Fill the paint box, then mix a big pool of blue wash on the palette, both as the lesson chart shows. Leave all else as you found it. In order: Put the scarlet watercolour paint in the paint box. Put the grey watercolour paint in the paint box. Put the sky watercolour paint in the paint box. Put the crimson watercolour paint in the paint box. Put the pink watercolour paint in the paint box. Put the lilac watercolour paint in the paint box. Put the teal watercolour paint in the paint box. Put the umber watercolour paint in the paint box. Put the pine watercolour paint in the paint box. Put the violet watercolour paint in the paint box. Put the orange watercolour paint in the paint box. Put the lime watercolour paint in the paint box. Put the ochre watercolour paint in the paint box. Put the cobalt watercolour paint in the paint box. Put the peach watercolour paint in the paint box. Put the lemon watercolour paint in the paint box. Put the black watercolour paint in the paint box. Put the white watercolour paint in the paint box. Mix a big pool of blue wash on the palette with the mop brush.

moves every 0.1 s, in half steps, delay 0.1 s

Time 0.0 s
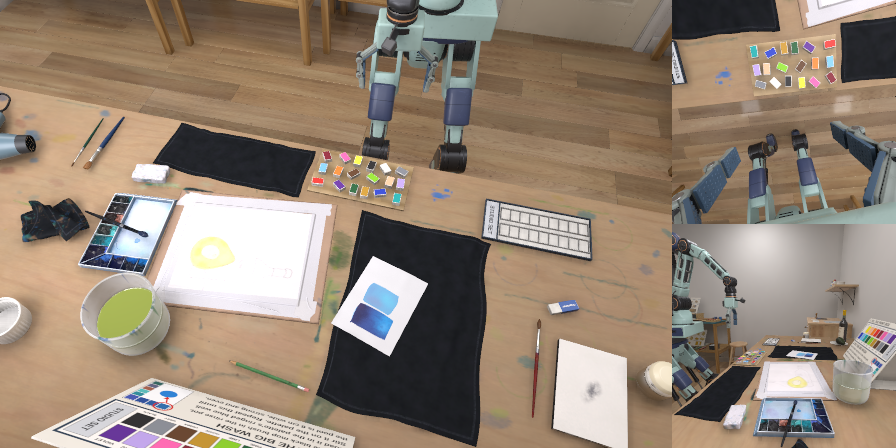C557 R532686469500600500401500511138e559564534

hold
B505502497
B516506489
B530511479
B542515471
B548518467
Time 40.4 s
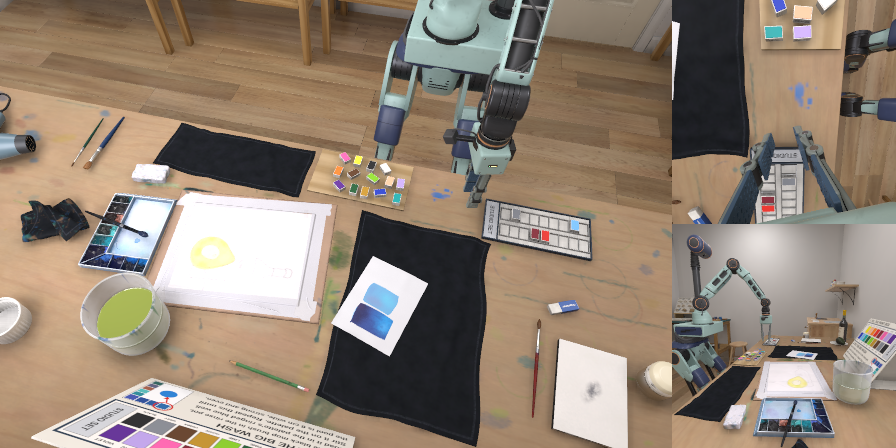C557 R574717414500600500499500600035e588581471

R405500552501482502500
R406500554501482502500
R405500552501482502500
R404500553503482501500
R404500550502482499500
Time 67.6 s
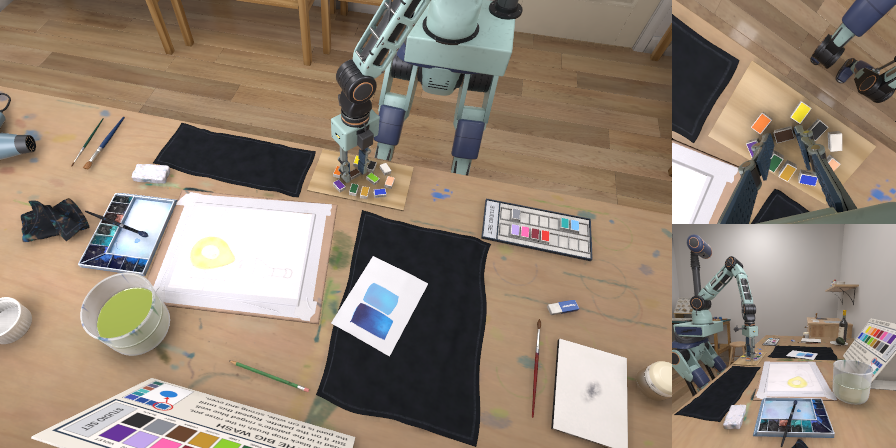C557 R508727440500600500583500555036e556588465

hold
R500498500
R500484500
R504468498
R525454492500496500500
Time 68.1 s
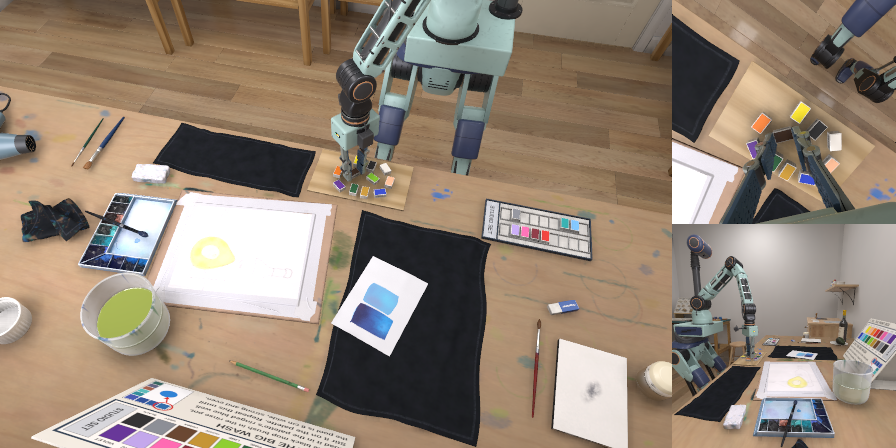C557 R508726440500600500583500555029e557587465

R548452485500490500500
R572468475500486500500
R589488468500482500500
R597500467502478499500
R600502467502478499500
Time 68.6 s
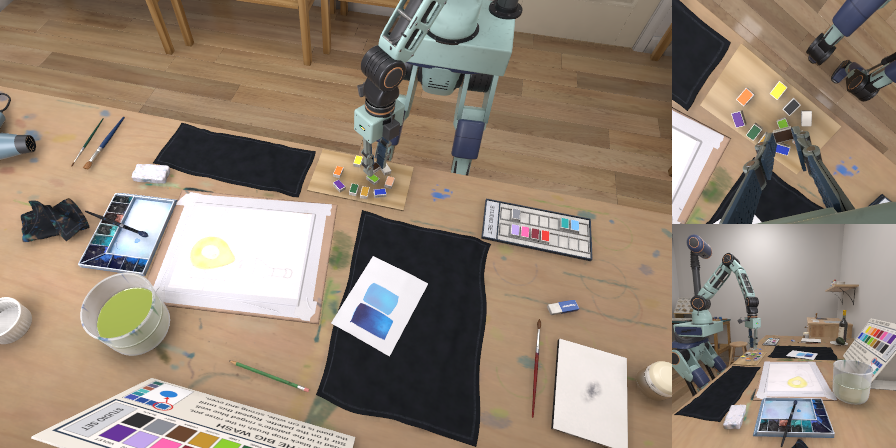C557 R524716435499600500577501563029e569580471

R601500465500480500500
R599500466499480498500
R599500466499480498500
R599500466499480498500
R601500465500480500500
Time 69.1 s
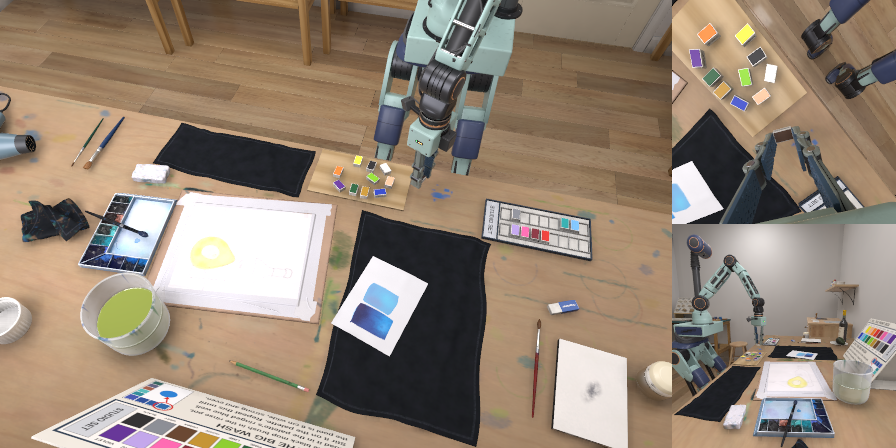C557 R551716425500600500563500578029e583579472

R597500467500480500500
R599500466499480498500
R601500465499480498500
R597500467500480500500
R597500467500480500500
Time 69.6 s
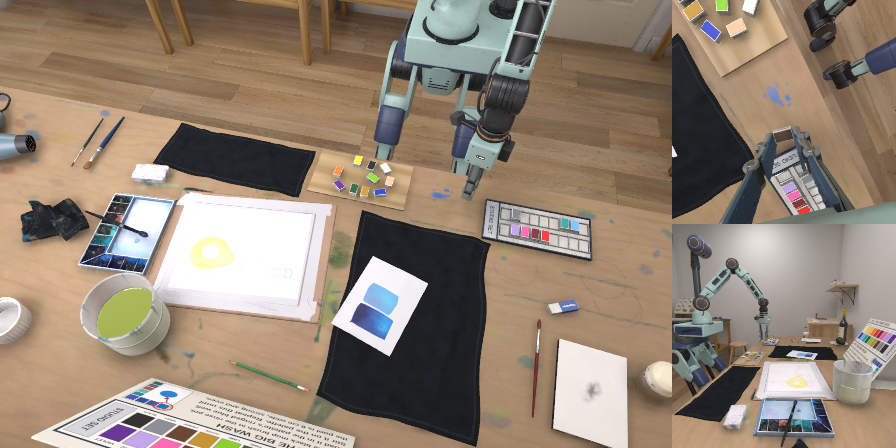C557 R579716416500600500547500588029e596581473

R600500467499480498500
R596502467499480498500
R584510471499482498500
R569520476499486498500
R542528486499492498500
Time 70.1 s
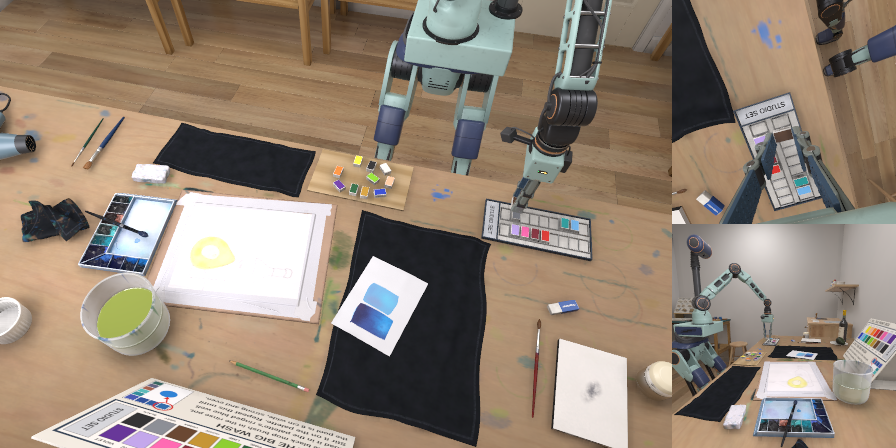C557 R605717407499600500529500596029e607587471

R521530494
R507518496
hold
hold
hold
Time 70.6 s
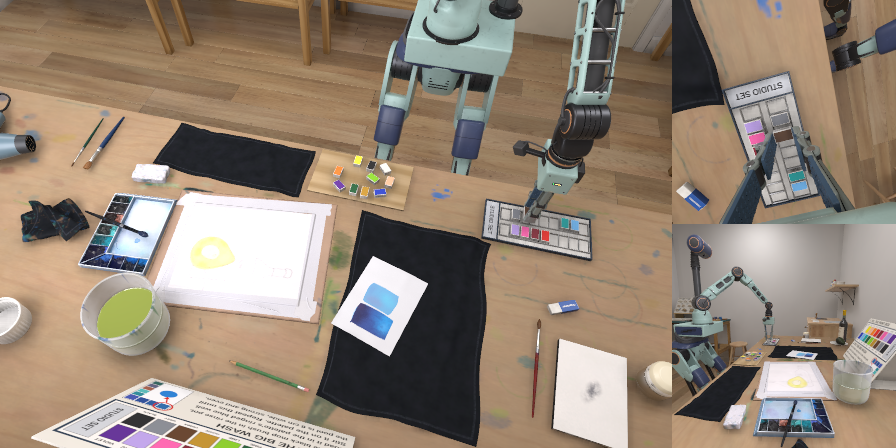C557 R612723405500600500526500597029e610592468

R501506502
R501510502
R501512502
R500514500
R500512500
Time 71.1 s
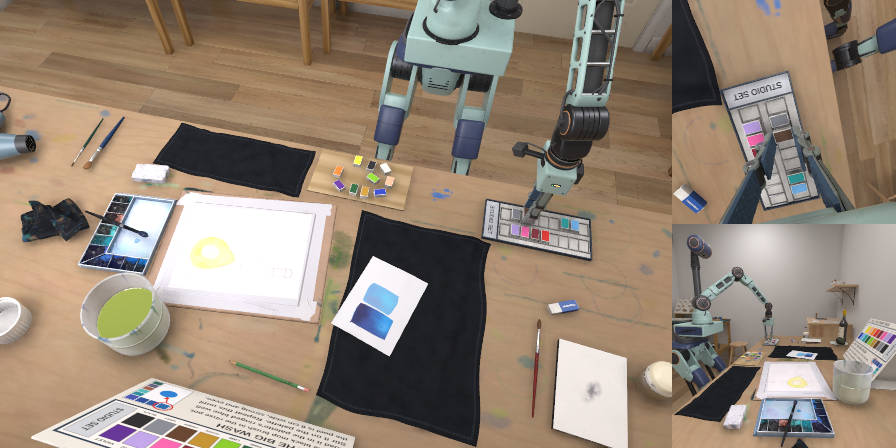C557 R612724405500600500526500597029e610593468

R500510500
R500506500498500501500
R500504500
hold
hold
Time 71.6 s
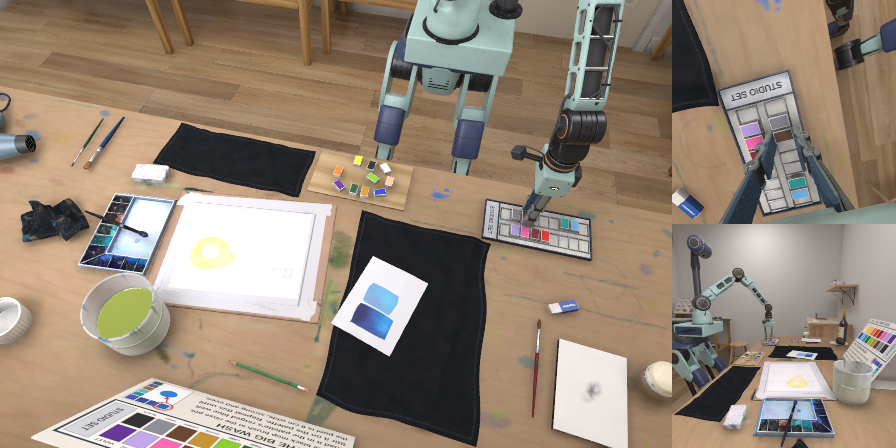C557 R612727405500600499526501597029e611594467

R500500500500500500510
R500500500500500500506
hold
hold
R500490500
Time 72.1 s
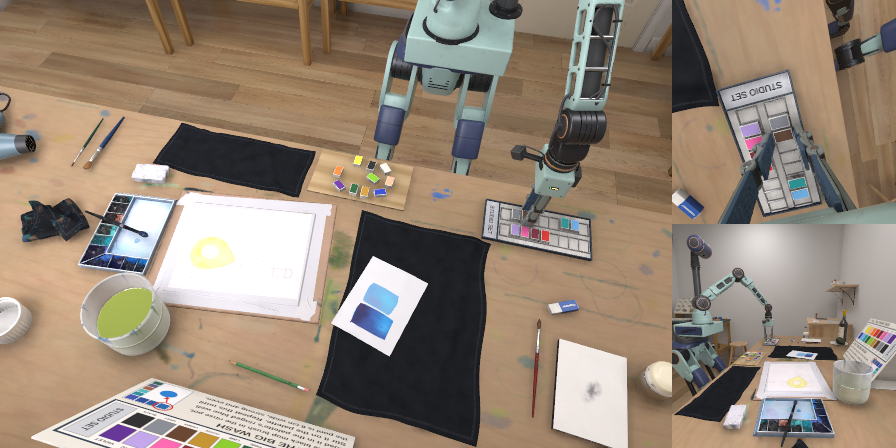C557 R612727405500600499526501597035e611594467

R498474501
R482460505
R452452511
R423458516e464464518
R403480522e457474508
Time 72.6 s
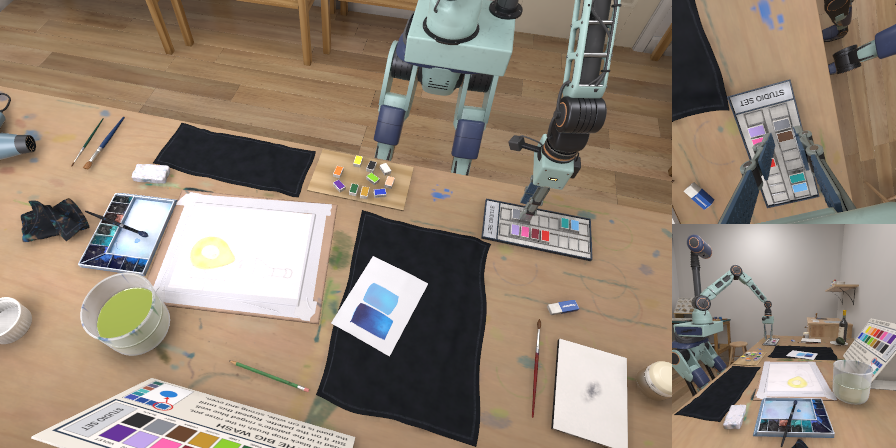C557 R607719406500600499526501597035e607588470

R395496522502500499503
R393500523
R394500525
R395500524
R394502525
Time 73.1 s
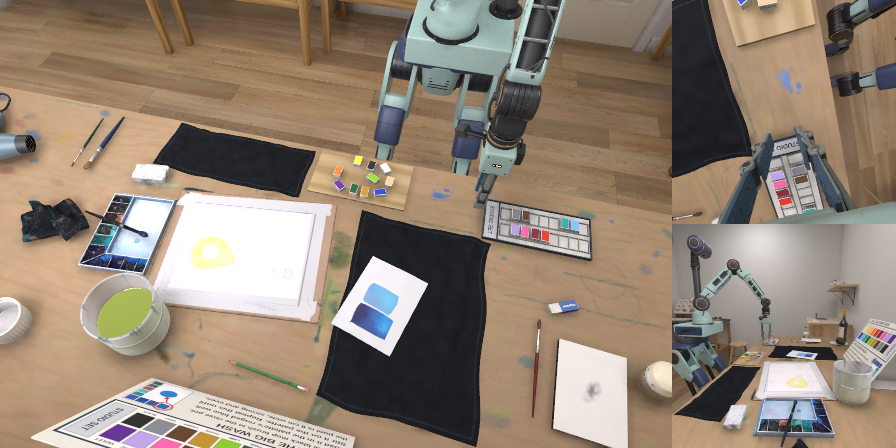C557 R579716412501600499526500597038e593582471

R392500525
R394500525
R393500523
R393500523
R395500524
